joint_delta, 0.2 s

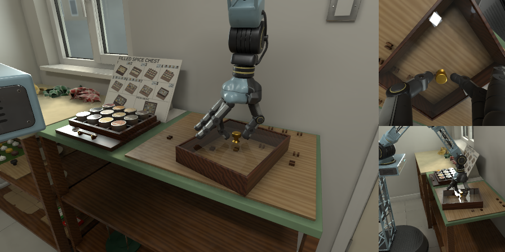R joints 34 47 23 109 -34 31 -122, 655 -168 93, -2 1 -100, -70 71 2, 40, tips 0 -33 176, 30 119 162, 0 30 178, -30 119 162. Torso joints 577. Base. Camera 94 -457 381, 69 60 -40, 66 -76 0

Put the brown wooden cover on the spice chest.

R498503497500497496502493t500504500i500506494m500496500r500506494
